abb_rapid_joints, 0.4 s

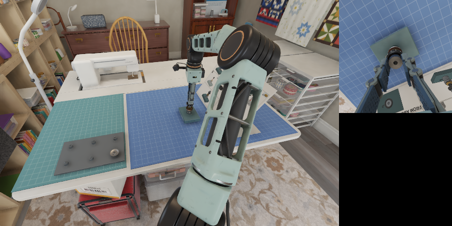R joints 68 44 42 75 -30 71 100, 453 -405 127, 0 -1 -100, 81 -58 1, 27. Torso joints 229. Base. Camera -13 85 613, 60 -45 -66, -60 -80 0
MoveAbsJ [68.5,43.8,42.4,75.2,-30.1,71.4,100.5], vmax, fine, tool0;
g_MoveTo 27.2;
Set_torso [229.4];
Set_base [0.0,0.0,0.0];

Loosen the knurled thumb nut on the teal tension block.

MoveAbsJ [72.6,47.3,51.5,75.0,-37.5,74.2,56.3], vmax, fine, tool0;
g_MoveTo 17.0;
Set_base [-0.1,0.3,0.0];
